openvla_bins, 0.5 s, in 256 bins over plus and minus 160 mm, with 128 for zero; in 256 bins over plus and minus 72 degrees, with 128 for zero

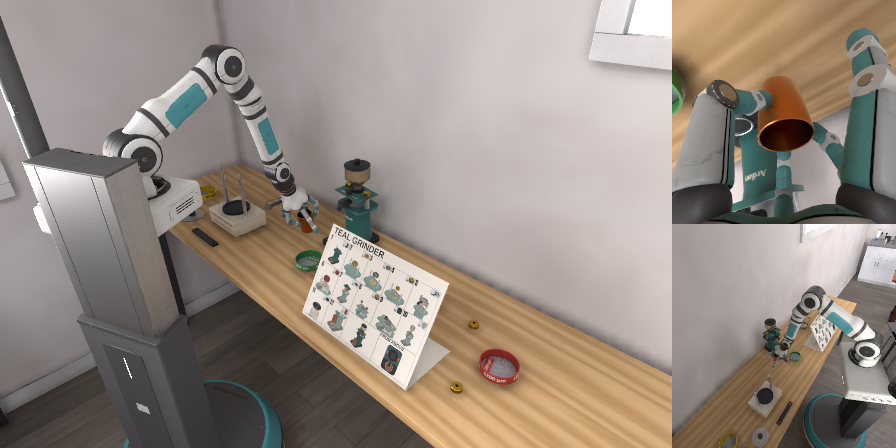R -119 -27 1778, 32 62 72, 62 -71 33, 54, tips 0 -34 145, 91 -29 144, 21 29 146, -21 29 146, -89 -29 145. Base. Camera 983, -4 -86 -51

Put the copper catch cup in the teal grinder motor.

181 157 75 129 141 135 64 128 128 128 127 128 128 128 128 128 128 128 128 128 128 128 128 128 128
